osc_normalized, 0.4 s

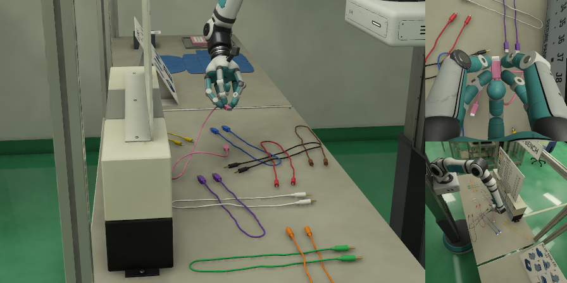R 472 -179 174, -1 73 -69, 80 -40 -44, 24, tips 0 -24 146, 23 -8 147, 10 11 146, 13 -17 94, -12 -5 145. Base. Camera 724 1569 716, -11 -93 -35, -99 12 0

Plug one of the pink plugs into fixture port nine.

[0.222, 0.027, -0.058, 0.082, 0.092, -0.707, 0.89, 0.000, 0.000, 0.000, 0.000, 0.000, 0.000, 0.000, 0.000, 0.000, 0.000, 0.000, 0.000, 0.000, 0.000, 0.000, 0.000, 0.000, 0.000]
